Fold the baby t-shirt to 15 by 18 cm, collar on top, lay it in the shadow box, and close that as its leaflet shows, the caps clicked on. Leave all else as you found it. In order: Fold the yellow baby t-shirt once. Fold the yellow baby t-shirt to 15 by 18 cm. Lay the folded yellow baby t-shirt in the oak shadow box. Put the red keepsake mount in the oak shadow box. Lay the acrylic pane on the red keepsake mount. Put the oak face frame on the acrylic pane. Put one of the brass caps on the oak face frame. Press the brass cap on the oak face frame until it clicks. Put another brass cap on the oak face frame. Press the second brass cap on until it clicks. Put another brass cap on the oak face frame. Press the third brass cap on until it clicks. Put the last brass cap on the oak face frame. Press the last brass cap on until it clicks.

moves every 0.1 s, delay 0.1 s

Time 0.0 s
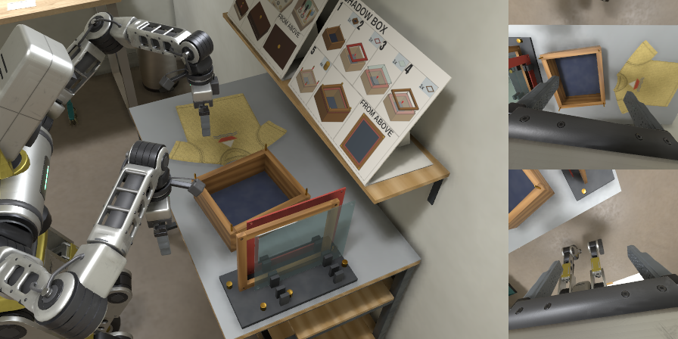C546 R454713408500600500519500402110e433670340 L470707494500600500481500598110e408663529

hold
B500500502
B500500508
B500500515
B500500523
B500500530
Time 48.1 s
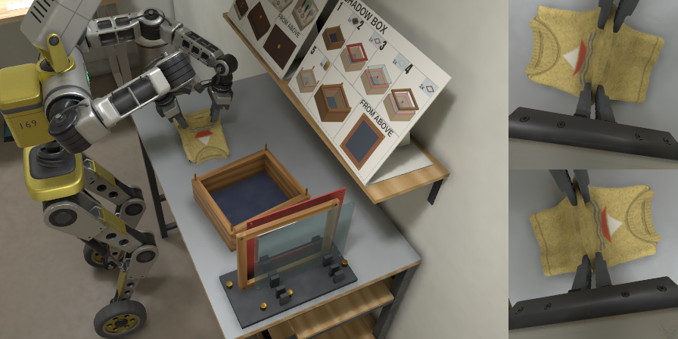C546 R444771565536592512532500405008e453676507 L467771572475596492468500595008e420701611

R502485492 L502485492
R502485492 L502485492
R501486491 L502485491
R502486491 L502486491
R502486491 L502486491
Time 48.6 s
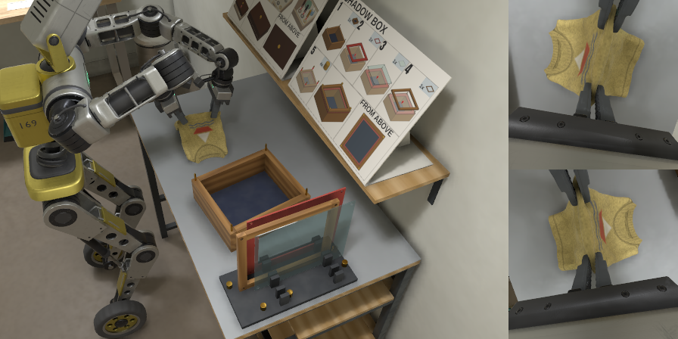C546 R445763560536592512532500405008e453671500 L468763568475596492468500595008e421697608

R502486491e498488488 L502486491
R502487490e497488487 L502486491
R502487490 L502487490
R502487490 L503487489
R502487489 L503487489
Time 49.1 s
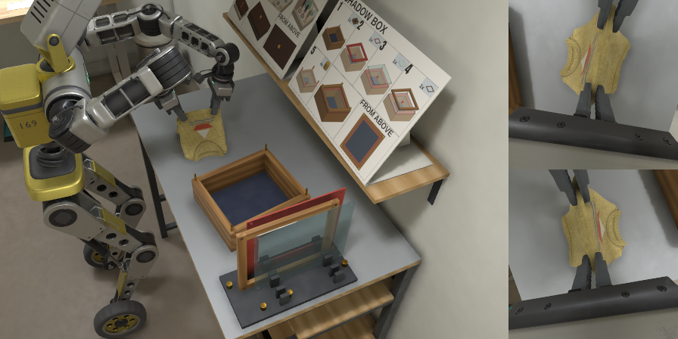C546 R446755555536592512532500405008e452665492 L469755562475596492468500595008e422694603

R503488489 L503488489
R503488489 L503488489
R503488488 L503488489
R502490489 L502490490
R502492491 L502492491
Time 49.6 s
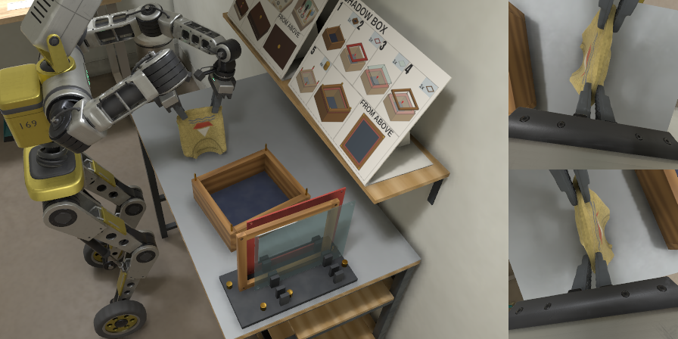C546 R448748548536592512532500405008e451662483 L471748556475597492468500595008e423691598

R502494494 L502494493
R501496496 L501496495
hold
hold
R500500500
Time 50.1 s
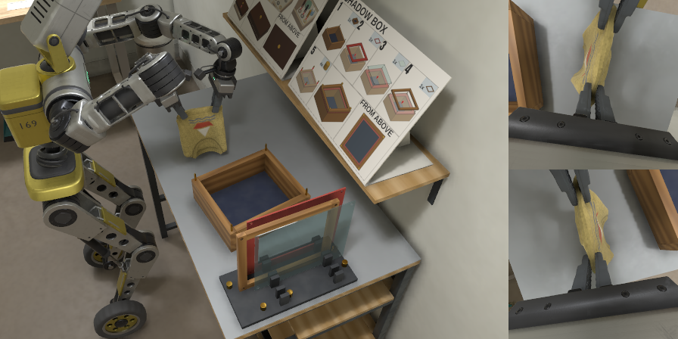C546 R448746546536592512532500405008e451661480 L471746553475596492468500595008e423691595

hold
hold
hold
hold
hold
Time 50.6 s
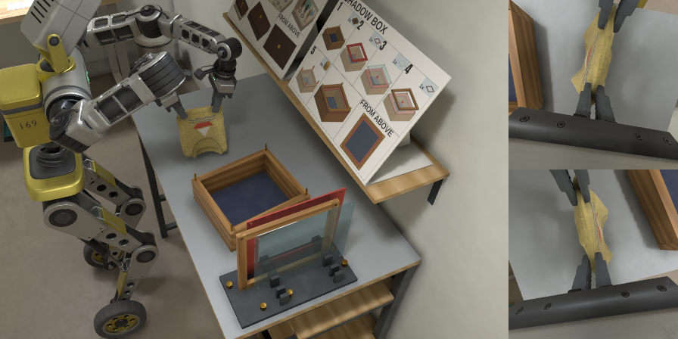C546 R448746546536592512532500405008e451661480 L471746553475596492468500595008e423691595

R502499499500498500500 L501499501500497500500
R503498498500495500500 L502498502500495500500
R505497497500493500500 L503496503500493499500
R506497496500491500500 L504496504500491500500
R507497496500490500500 L504496504500490500500
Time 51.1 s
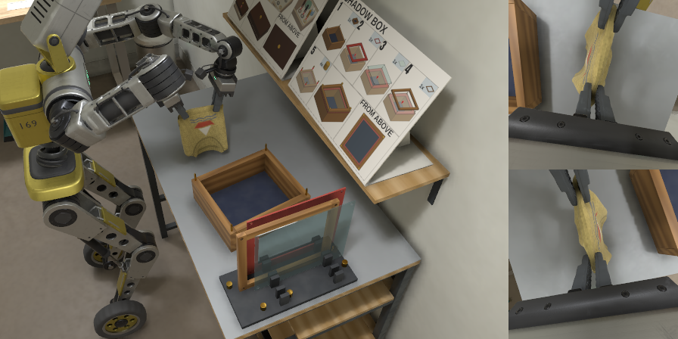C546 R450745545535592515539500408008e451662474 L472745555477597490460500592008e423690597

R508497496500490500500 L503497503500490500500
R507497497500490500500 L503497503500490500500
R507498497500490500500 L503497504500490500500
R508498497500490500500e499502486 L503498504500490500500
R508499497500490500500 L503499503500490500500
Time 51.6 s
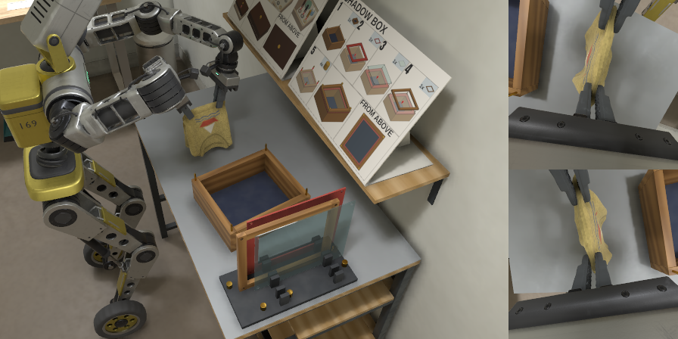C546 R454744543531593521556500417008e451664466 L474743557479597485443500582008e422689599

R508499497500490500500 L503500503500490500500
R509500496499490500500 L503500503500490500500
R510500496500490500500 L503500503500490500500
R511500496500490500500 L503500503500491500500
R511500496500490500500 L502501502500491500500
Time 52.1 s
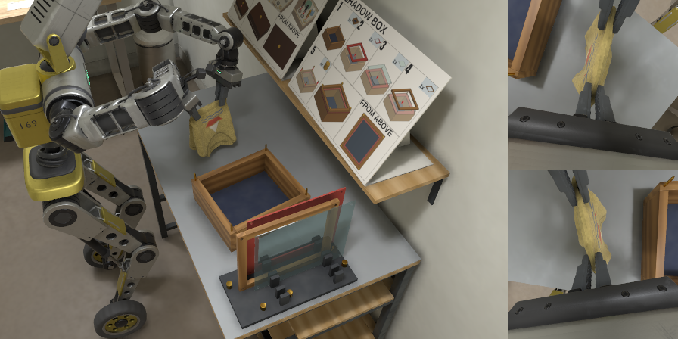C546 R459743541527593527571500429008e451668458 L476743558482597481428500570008e422689602

R510501497500490500500 L502501502500490500500
R509501498500490500500 L502500503500490500500
R507501498500490499500 L502500503500490500500e498496505
R504501499500491499500 L501501503500492500500
R501501500499494499500 L499502504499494499500
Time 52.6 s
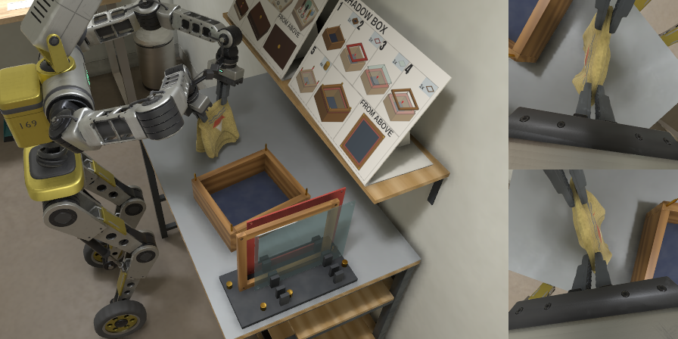C546 R464744539522592531583500444008e452671453 L477744559486597478417500556008e421688605

R496503503498497498500 L496504505499497498500
R492506505498498498500 L493505506499499497500
R489508506499499497500 L490507507498500497500
R487509507499500497500 L487509507498500497500
R486510508498500497500e502494521 L485510508
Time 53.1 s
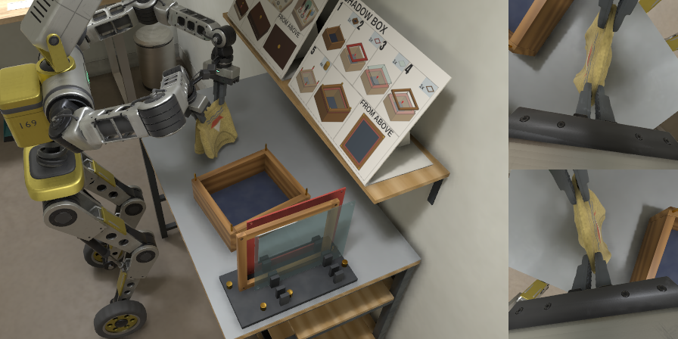C546 R461747542524592530585495448008e453670459 L473747562491596475415505552008e417688615

R485511508498500498500e502494523 L486511508499500498500
R486511508498500498500 L487511507498500497500
R487510508498500497500 L487510507498500497500
R488510507499500497500 L488510507498500497500
R489509506499500497500 L489510506498500497500
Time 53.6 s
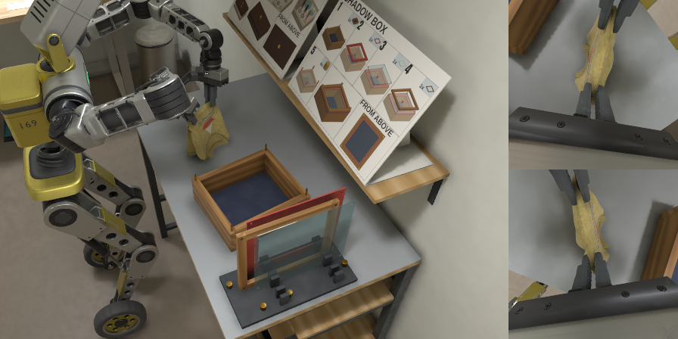C546 R453752546529592527585488448008e455669471 L466753567496596472415511552008e410690626

R489509506498500497500 L489510506499500498500
R489510506498500498500 L489509507499500498500
R489510506498499498500 L490509507498500497500e489502513
R490510506498499497500 L490510506498500497500e489501512
R490510506498500497500 L490510506498500497500
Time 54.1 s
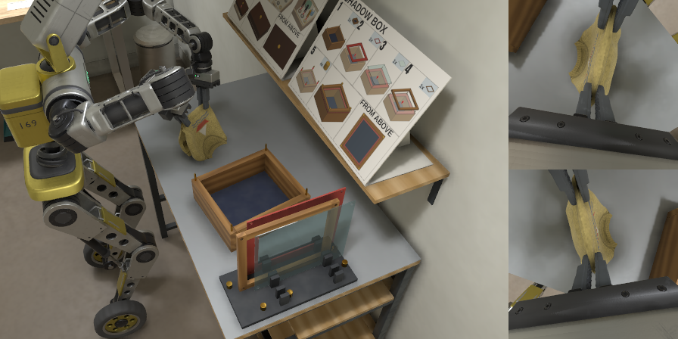C546 R447758550533591524584483449008e456670483 L460758570501595469416517551008e405691633

R490510506499500497500 L489510506498500498500
R490510506499500497500 L489510506499500498500
R490510506498500497500 L490510506499500497500
R489510506498500497500 L490510506498500497500
R489510506498500497500 L490510506498500497500
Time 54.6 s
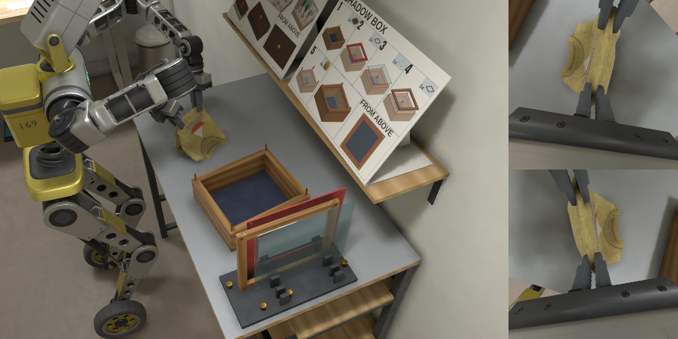C546 R442764553538590521583476449008e455673495 L454764574506594466417523551008e398694640

R490511506498500497500 L490510506498500497500
R490510506498500497500 L490510506499500497500
R490510506498500497500 L489511507499500498500
R490510506499500497500 L489510506498500498500
R490510506499500497500 L490510506498500497500
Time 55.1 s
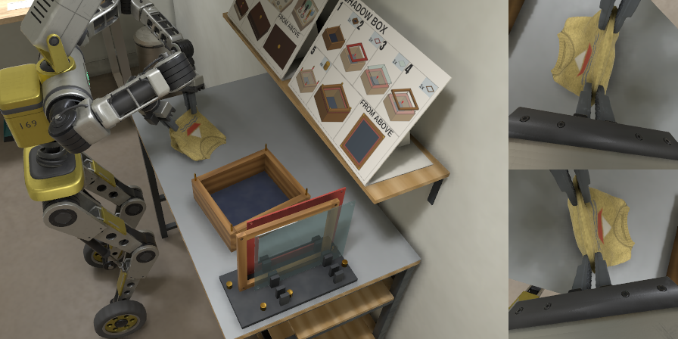C546 R436769557544588518581470450008e453677508 L448770577511592463418529550008e392697645

R490511506498500498500 L490510506498500497500
R490511506498500497500 L490511506498500497500
R490510505498500497500 L490511506499500497500
R490510506498499497500 L490510506499500497500
R490510506499500497500e494515516 L490510506498500497500
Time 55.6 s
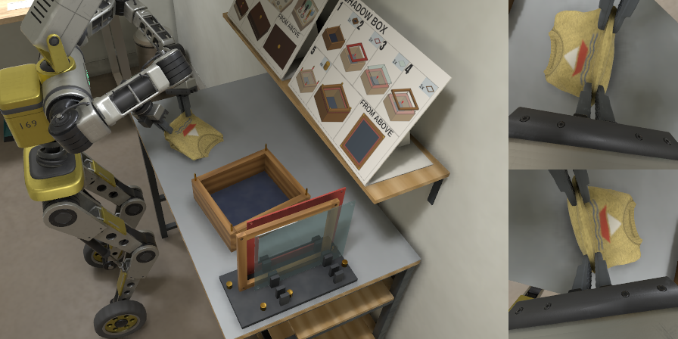C546 R431775560548586515579464451008e448683519 L443775581516590460420536549008e384701649

R490510506499500497500e498523512 L490511506498500498500
R490510506498500498500e498526510 L490510506499500498500
R491510505498500498500e496522510 L491509505499500498500
R492508504499500498500e496518508 L492508504499500498500
R495505503499500498500e498513505 L495506503499500498500
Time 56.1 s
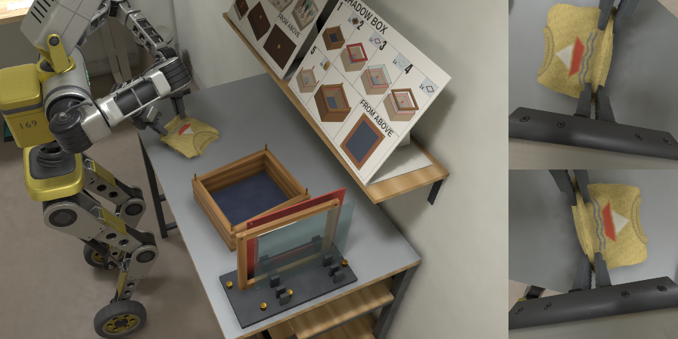C546 R425781563552584512578459452008e447695525 L438781584520588458422540548008e378704652

R497503502e501511501 L497503502
hold
R500501500 L499501501
hold
L500501500
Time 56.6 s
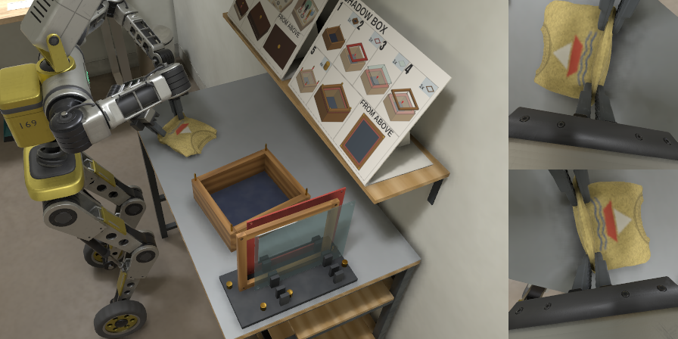C546 R424782564553584511577458452008e447698525 L437782585521588457423542548008e376704653

hold
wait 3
R500500500500500500508 L500500500500500500508
hold
hold
hold
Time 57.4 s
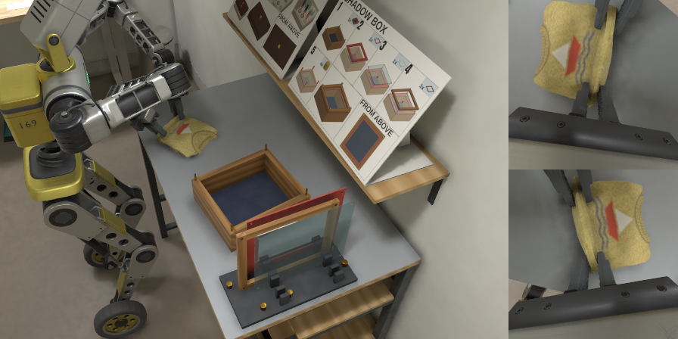C546 R424782564553584511577458452016e447698525 L437782585521588457423542548016e377704653

hold
hold
hold
hold
hold
hold
hold
hold
hold
hold
hold
hold
hold
hold
hold
hold
hold
hold
hold
hold
hold
hold
hold
hold
hold
hold
hold
hold
hold
hold
hold
hold
hold
hold
hold
hold
hold
hold
hold
hold
hold
hold
hold
hold
hold
hold
R500500500500500500508 L500500500500500500508
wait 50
R497497499e501502499 L499496502
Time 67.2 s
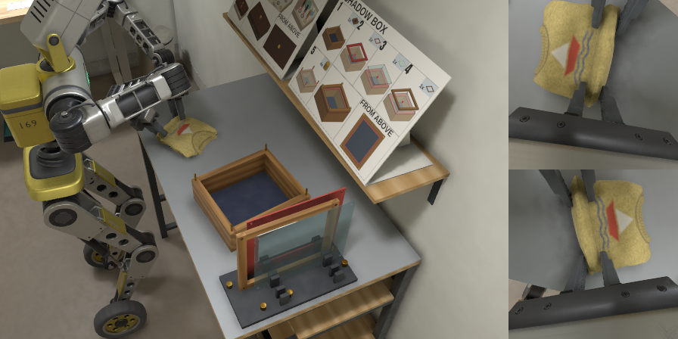C546 R424782564553584511577458452024e447698525 L437782585521588457423542548024e377704653

R495492498e503503497 L498491504
R494489498e503503497 L497489505
R493489499e501502499 L498489505
R493490499e500500500 L498489506
R493490499e499500501 L497489506
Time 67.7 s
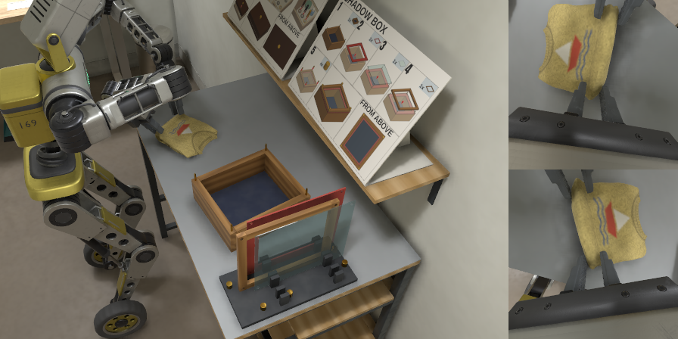C546 R421777563553584512577458452024e448699524 L435777587521588457423542547024e372702654

R494489498e499497501 L497488505
R493490498 L497490505
R496492499503505500500 L499493504499500500500
R498494499508512501503 L500497503499500501503
R499496498510515503500 L502499503
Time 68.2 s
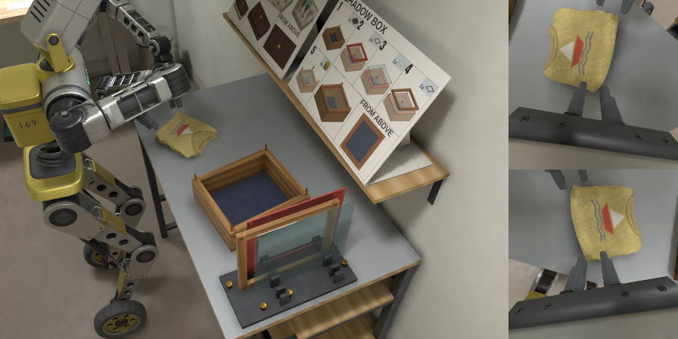C546 R418772563554584512573461444025e447698525 L434772590521588456422542547027e369700655

R500497498510516503503 L502499502
R500497499510516502500 L502499502499501501500
R499496499510516502500
R499496499510515502500 L501500502
R500496499510515502503 L501499502500500501503
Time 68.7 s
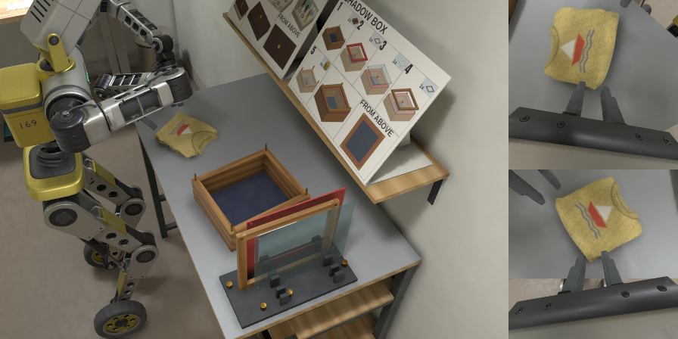C546 R418770562554584512553478418028e449701523 L435772591519587455422541548027e369700655

R500497499510516503500 L501499502
R500497498509516503500 L501499502499500501500
R500497499509515502500e500499501 L501499502499501501500
R499497499510515502503e499494501 L501499502
R499497499510515502500 L501499501500500501500
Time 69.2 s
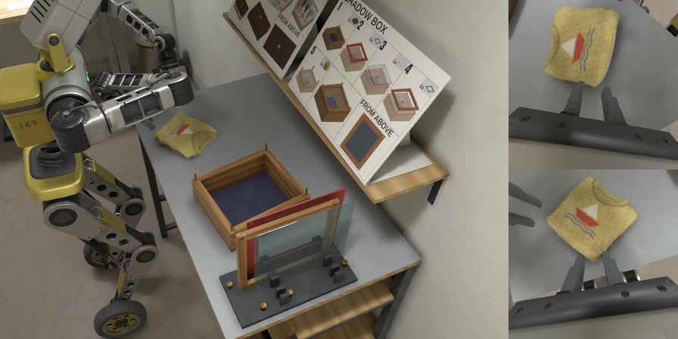C546 R417768561553584512526497404034e449702522 L436771592517587454422540548030e369701655

R500497499510516503500 L501499501500500501503
R500498499510516503500e500496500 L501499501499500501500e500500500
R500498499510515502503e498490502 L501499501499500501500e502498499
R500498499509515502500 L501499501499501501500
R500498499509516503500e501499499 L501498501
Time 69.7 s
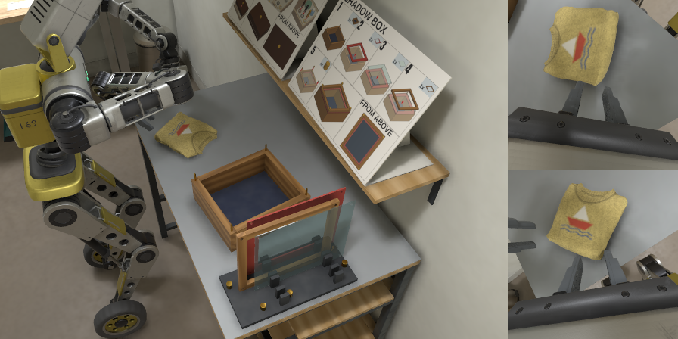C546 R417767561553584512497516401037e450701522 L436771593515587453421539548033e370700655

R500498500510516502500 L501498501500500501500
R500499500510515502503 L500499501500500501503
R500499499510515502500e500496500 L500500501499501501500
R500499499510516502500e497489503 L501499501499501501500
R499499500509516503500 L500498501500500501500
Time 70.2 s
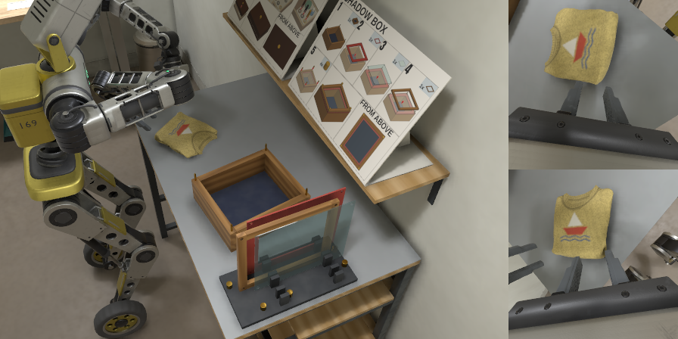C546 R417766560554584512467534412040e449699522 L437770593513587452421538548036e370700655

R500499500509515504500 L501498500500500501500
R500500499510515503500 L501498500
R500500499510516503503e500493500 L500499500499501501504
R500499500509516503500 L500499500
R500499500509515503500 L500499500500500501500
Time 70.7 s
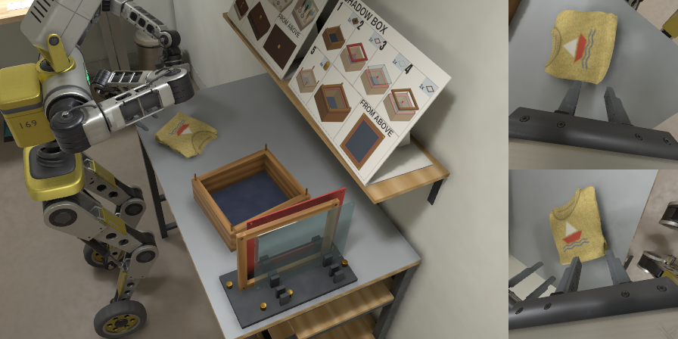C546 R417765560552585511441545434043e450699521 L437769593511587451421538548040e371699655

R500500500510515504500 L500499500500500501500
R500500500510516504500e502500497 L500498500499500501500
R499500500509516503500 L500498500499500501500
R500499500509515503503 L500498500500500501503
R500499500510515503500e501502498 L500498500500501501500
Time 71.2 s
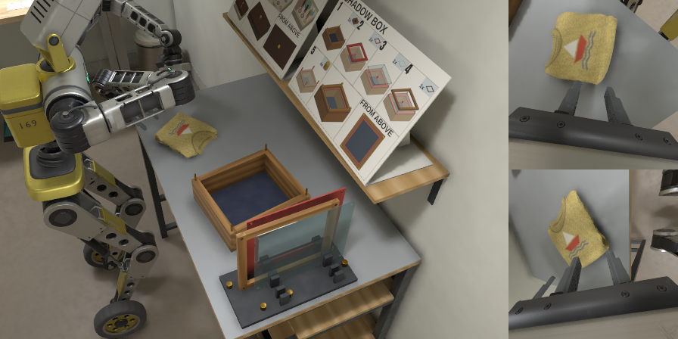C546 R417765560550586512422551463044e451701520 L437768593510587451420536548043e372699654

R500500500510516503500e500492500 L500498500
R500500500509516504500 L500498500
R500500500509515504500 L500498499499500501503
R500500500509515503500e503504497 L501498499
R500500500510516503500 L500498499
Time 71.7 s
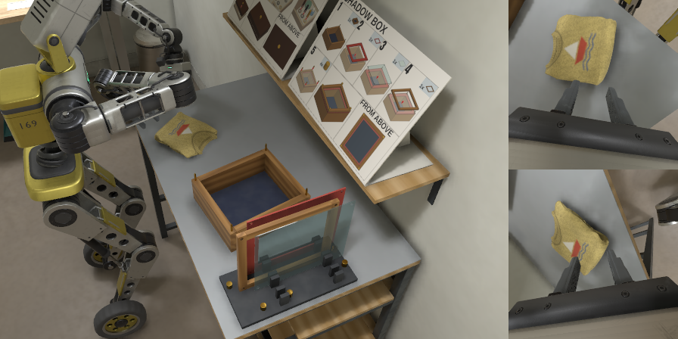C546 R417765560548587513413549498046e452701519 L437767593508586450420535548046e372699654

R500500500510516503503e502496498
R500500500509515503500e500492500 L500498499500501501500
R500500501509515503500 L500498499
R501500500509516503500 L500497499499500501504
R501499500510516504500 L500497499
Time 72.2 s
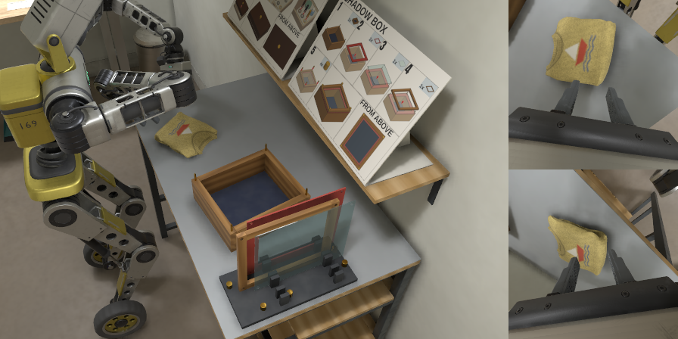C546 R417765560548587514415541533049e452701518 L437766592506586449420535549050e373699654

R500500501510515504500 L500498499
R500500500506510502500
R500500500
hold
hold
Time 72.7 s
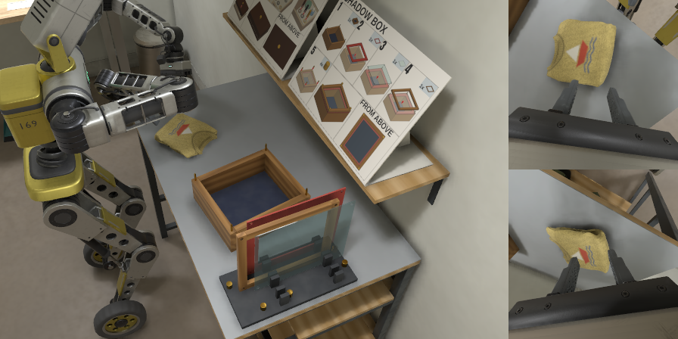C546 R417765560547587516420534549049e453703517 L437765592506586449420535549050e373699654

R502502500501500501500 L501502498501501502500
R504505501502500502497 L501505496501500503496
R506508501502500504500 L501508494502500504500
R506510502503500505500 L501510494503500504497
R506511502504500505500 L501511493504500505500
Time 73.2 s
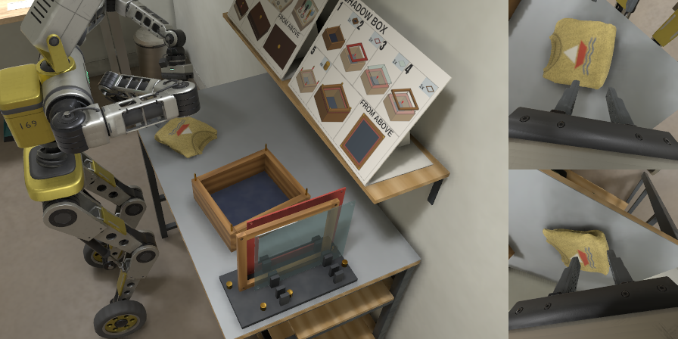C546 R420768561542589519419528551046e456705512 L437768590501588452418529550044e378699652

R506511502504499505496 L500511493504500505500
R505511502503499505500 L500511494504500505500
R504511502503500505500 L501512495503499505496
R504512502504500505500 L500512496503499505500
R503512501503500505500 L500512497503500505500
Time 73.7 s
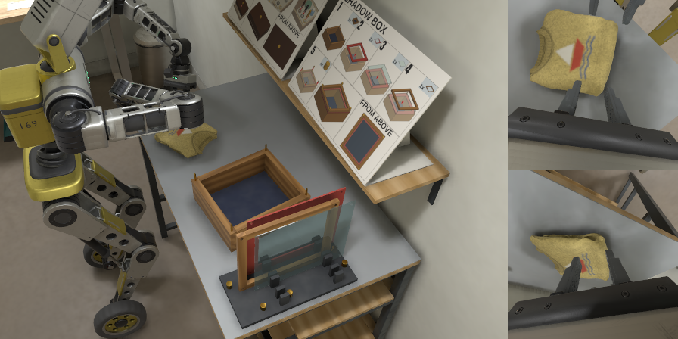C546 R422775562534591525416517552042e459709504 L437775587493591458416517551040e386700649

R502512501502500503500 L500512497503500503500
R502512501502500502497e501504495 L500512498502500502500
R501512501501500502497 L500512498501500502500
R502512501501500502500 L500512498501500502500
R502512501501500502500 L500511499
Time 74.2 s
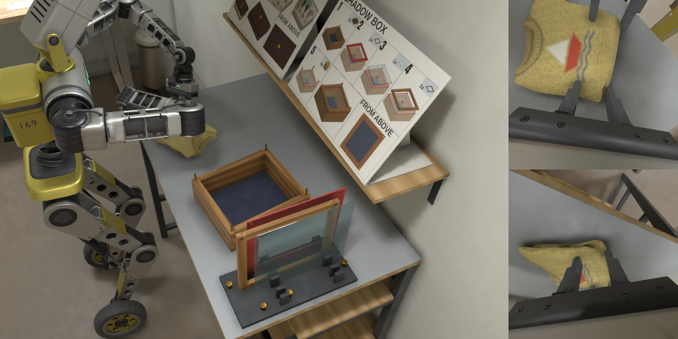C546 R423782562529591528415511552039e459713501 L437781585488592462415511552040e391702646

R501509501 L500510499501500501500
R500506500501500501500 L500507500
R500504500 L500504500500500501500
R500503500 L500503500
hold
